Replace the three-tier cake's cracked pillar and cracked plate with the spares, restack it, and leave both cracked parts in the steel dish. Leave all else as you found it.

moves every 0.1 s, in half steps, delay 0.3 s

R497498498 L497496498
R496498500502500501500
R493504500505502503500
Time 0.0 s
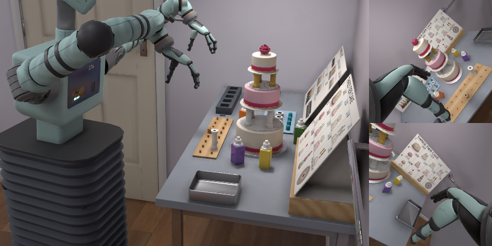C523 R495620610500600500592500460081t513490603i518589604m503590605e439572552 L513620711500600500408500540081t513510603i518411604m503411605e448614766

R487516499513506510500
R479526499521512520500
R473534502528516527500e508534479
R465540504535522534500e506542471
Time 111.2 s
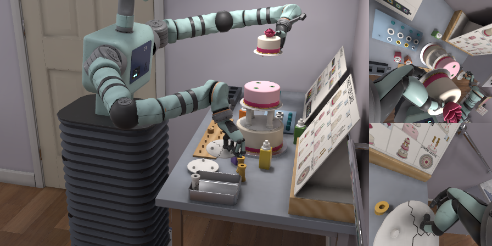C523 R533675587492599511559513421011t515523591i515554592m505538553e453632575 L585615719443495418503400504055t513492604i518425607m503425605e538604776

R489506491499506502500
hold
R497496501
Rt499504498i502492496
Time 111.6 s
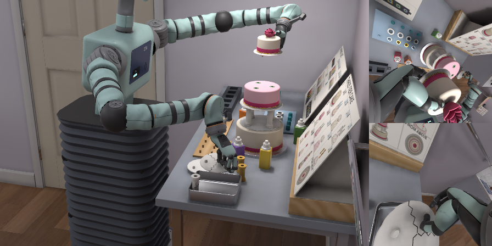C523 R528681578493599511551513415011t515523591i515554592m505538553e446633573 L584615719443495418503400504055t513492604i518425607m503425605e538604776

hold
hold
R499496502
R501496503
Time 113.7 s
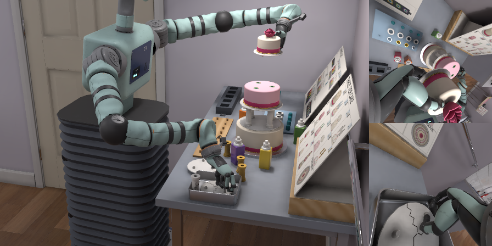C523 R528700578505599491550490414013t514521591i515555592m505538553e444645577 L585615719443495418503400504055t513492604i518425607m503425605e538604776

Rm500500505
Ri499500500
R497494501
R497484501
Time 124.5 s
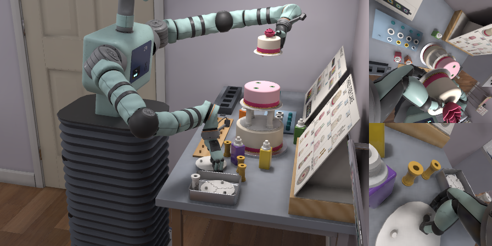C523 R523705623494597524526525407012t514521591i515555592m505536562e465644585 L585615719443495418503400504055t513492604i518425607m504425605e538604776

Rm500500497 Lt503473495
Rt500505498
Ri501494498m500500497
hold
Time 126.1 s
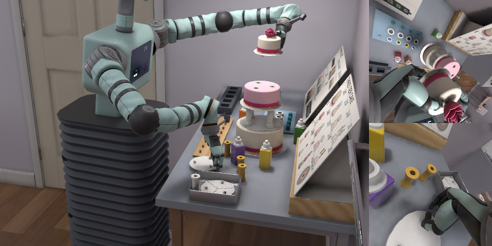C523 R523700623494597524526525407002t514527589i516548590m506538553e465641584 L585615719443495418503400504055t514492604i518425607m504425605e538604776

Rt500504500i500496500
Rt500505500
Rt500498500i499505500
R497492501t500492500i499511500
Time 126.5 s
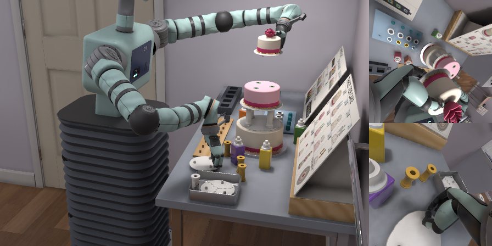C523 R523700623494597524526525407000t515531591i516545592m506536562e465641584 L585615719443495418503400504055t513492604i518425607m504425605e538604776

R497488501t499486501i498515500
R498486499t499486500i498515500
R500486500
hold
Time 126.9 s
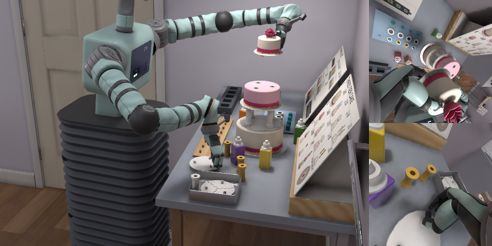C523 R523700623494597524526525407002t515529591i515550592m506537562e465641584 L585615719443495418503400504055t513492604i518425607m504425605e538604776

R497496501
Rt500499500
hold
hold
R493500500500494500500
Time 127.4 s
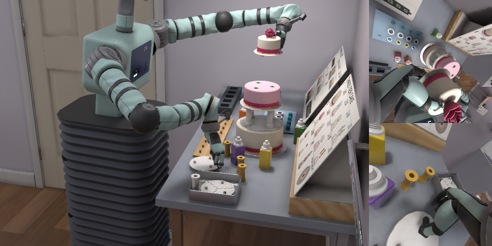C523 R523698623494597524526525407020t514517591i513563592m506537562e466640584 L585615719443495418503400504055t513492604i518425607m504425605e538604776

R490504501500488500500
R486506500500480500500
R483508501500476500500
R484512499500478500500
R488514500500484500500
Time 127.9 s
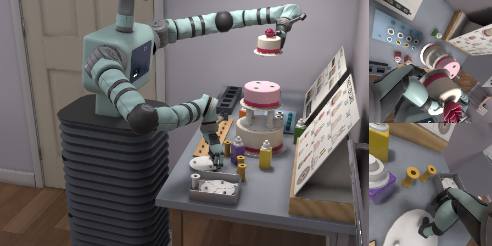C523 R522699623492597523532525409021t514516591i513563592m506537562e465640583 L585615719443495418503400504055t513492604i518425607m504425605e538604776

R493516500500490500500
R497514501
R497510501
R497504501
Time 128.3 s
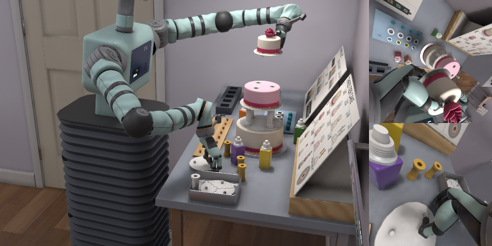C523 R520702623488597522545525414021t514516591i513563592m506537562e461643582 L585615719443495418503400504055t513492604i518425607m504425605e538604776

hold
hold
hold
hold
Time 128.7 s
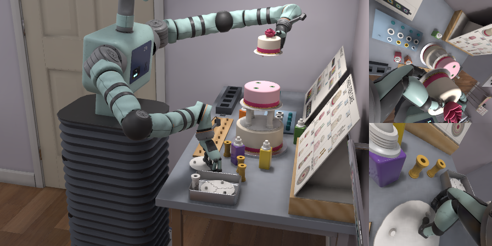C523 R519705623488597522546525415021t514516591i513563592m506537562e460644582 L585615719443495418503400504055t513492604i518425607m504425605e538604776

Rt501505500i501495500
hold
Ri501495500
Ri500495500
Ri500495500
Rt500502500i500495500
Rt499499499i500499499
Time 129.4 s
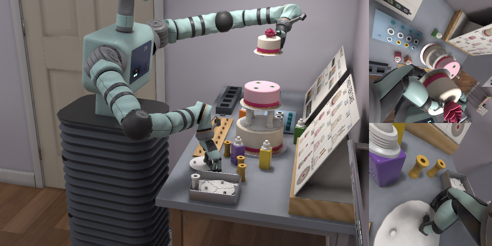C523 R520705623488597522546525415014t514520591i514558592m506537562e460644582 L585615719443495418503400504055t513492604i518425607m504425605e538604776

Rt500502498i501497498m500500498
Rt500505498i501495497m500500497 Lt500473495
hold
Rt501506498i501494498m500500497
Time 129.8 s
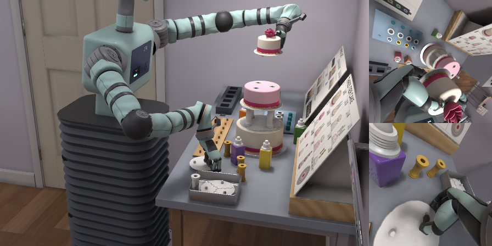C523 R520705623488597522546525415013t514520591i514555592m506537562e460644582 L585615719443495418503400504055t513492604i518425607m504425605e538604776

Rm500500497
Ri501493498
Rm500500497
Rt500504499i501494498
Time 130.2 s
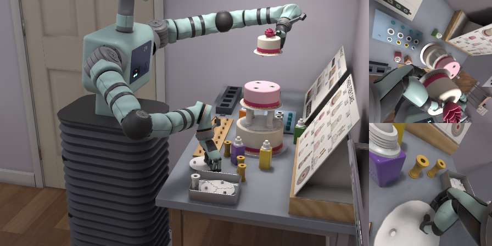C523 R520705623488597522546525415011t514522590i515554591m506537559e460644582 L585615719443495418503400504055t513492604i518425607m504425605e538604776

Rt500502499i501496499m500500498
R497494501t499501499m500501499
R497486501
R498478499m500500501
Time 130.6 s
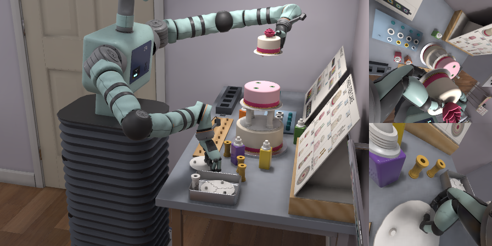C523 R520705623488597521546525415010t515523590i515554592m506537555e460644582 L585615719443495418503400504055t513492604i518425607m504425605e538604776

R497476501
R497482501
R496490500
hold
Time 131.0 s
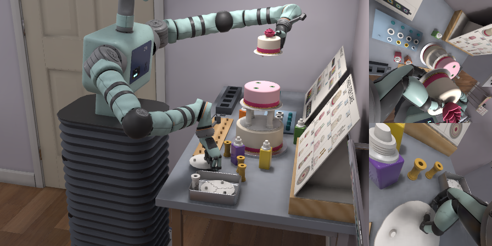C523 R520702623488597521546524415011t514522591i515555592m506537555e460643582 L585615719443495418503400504055t513492604i518425607m504425605e538604776

R498496499
hold
R499490502500498500500
R498478503500492500500
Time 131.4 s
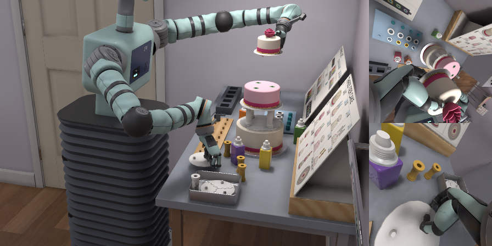C523 R519700623488597521546525415011t514522591i515555592m506537556e460642581 L585615719443495418503400504055t513492604i518425607m504425605e538604776

R500456504500484500500
R501434506500474500500
R505418510500468500500
R509412515500468500500t500502499i500496498
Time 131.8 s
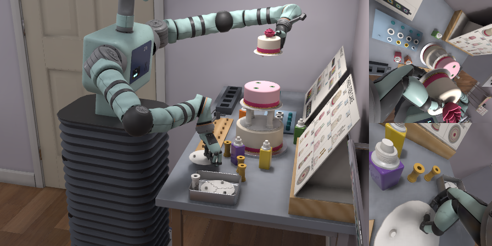C523 R520697623487597521550524417011t514522591i515555592m506537556e461641581 L585615719443495418503400504055t513492604i518425607m504425605e538604776

R514410518500470500500i500495498
R521410523500472500500t501503499m500500499e525464506
R528410527502474501500
R535412531502478501500
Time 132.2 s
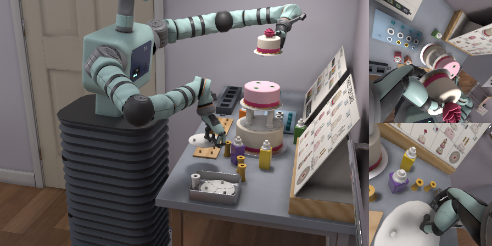C523 R522680626483597517568524431011t514522591i515555592m506537556e462631579 L585615719443495418503400504055t513492604i518425607m504425605e538604776

R540412534500480500500
R542412535500480500500
R545416537500482500500e549466538
R547422541500482500500e553472547
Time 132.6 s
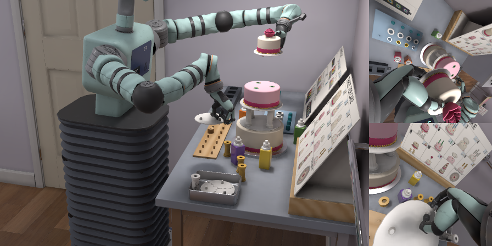C523 R529661632480597514580524445011t515522591i515554592m506537555e469622581 L585615719443495418503400504055t513492604i518425607m504425605e538604776

R552432544500484500500 Lt502473495m499515497
R559442549501486498500
R563456554501486498500t499504498i501495498m500501499
R565470555499488497500t499505498i501494498
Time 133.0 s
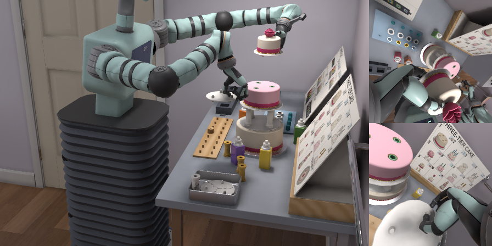C523 R540643641477597510586525456011t515522591i515554592m506537555e480613589 L585615719443495418503400504055t513492604i518425607m504425605e538604776

R567482556499490497500i501494497m500501498e549508580
R568492554499492497500i501493497
R566498553501494498500t500505497
R566498553502494497500
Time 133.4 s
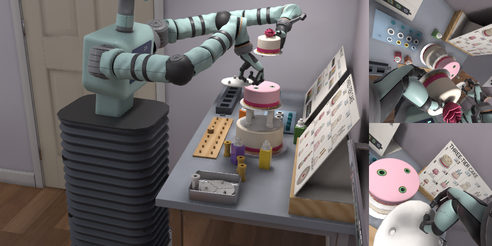C523 R555635652476597508590525465011t515522591i515554592m506538554e491608604 L585615719443495418503400504055t513492604i518425607m503425605e538604776

R561506550500494496500
R554516546
R540522534500498496500
R522524521
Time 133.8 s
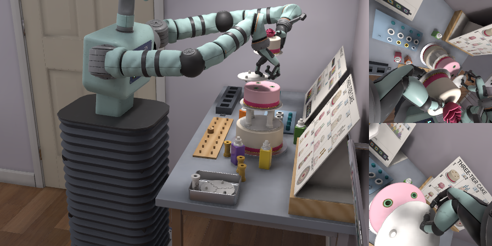C523 R571635664475596508592526471011t514523590i515554591m506538553e500608624 L585615719443495418503400504055t513492604i518425607m503425605e538604776

R509518508
R500508500499500497500
Rt501503499i501495498
Rt500501499i500497499m500500501
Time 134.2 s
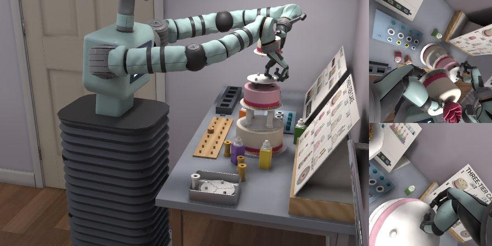C523 R579640672475597507593526472011t514523590i515554591m506538553e503608639 L585615720443495418503400504055t513492604i518425607m503425605e538604776

Rm500499502
hold
Rm500499502
R492496495
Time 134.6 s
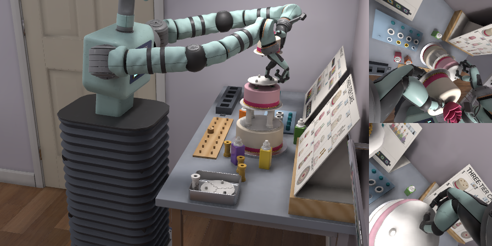C523 R579641672476597507593525472011t515522591i514555592m506538553e503608640 L585615719443495418503400504055t513492604i518425607m503425605e538604776

Lt500473495m501515498
hold
hold
hold
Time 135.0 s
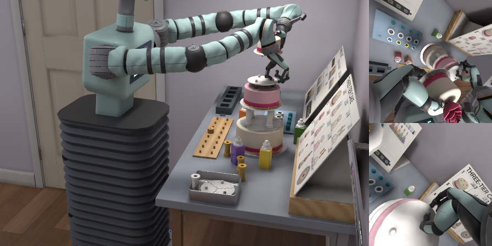C523 R579641671476597507593525472011t515522591i514555592m506537555e503608639 L585615720443495418503400504055t513492604i518425607m503425605e538604776

R494500501503498499500
R494504501505496496500
R494508499
R495510497503498499500
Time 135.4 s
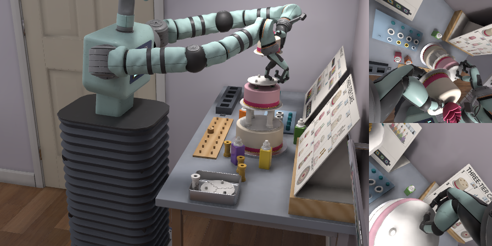C523 R579641671476597507593525472011t515522591i514555592m506537555e503609639 L585615719443495418503400504055t512492604i518425607m503425605e538604776

R495510497
R496508500
R496504500
hold
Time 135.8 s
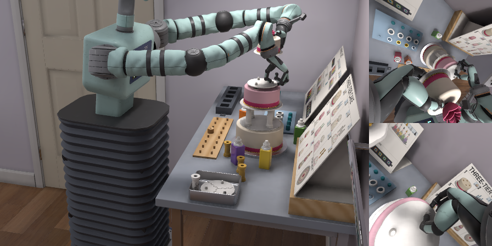C523 R579643671477597509594524475011t515522591i514555592m506537555e503611636 L585615719443495418503400504055t512492604i518425607m503425605e538604776

hold
Rt500501500i501498500
R494496499t500501500i500499500
Rt500499500i500501500
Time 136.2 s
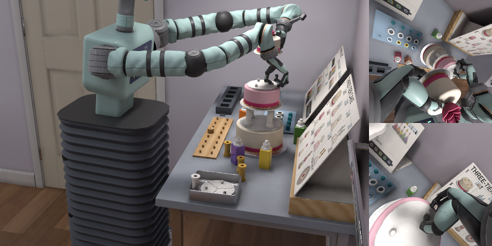C523 R579645672478597509594524475011t515522591i514555592m506537555e503612636 L585615720443495418503400504055t512492604i518425607m503425605e538604776

Rt500498500i500502500
R495496497t500497500i500503499
Rt499496501i499503500
Rt499495500i499507500m500500503
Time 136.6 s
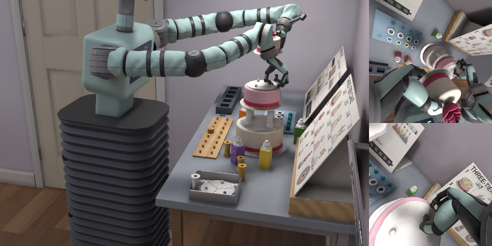C523 R579644672478597509594524475012t515521591i514556592m506537555e503612636 L585615719443495418503400504055t512492604i518425607m503425605e538604776

Rt499497499i499505500m500500505
R496490500i499505500m500500505
R496482500m500500504
R494472499i500501500
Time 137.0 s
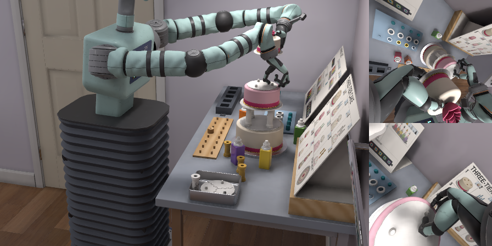C523 R579644671477597509594524475019t514517592i514560592m506537557e503612636 L585615719443495418503400504055t512492604i518425607m503425605e538604776

R494464499
R494470499i500499500m500500501
R494478499
hold
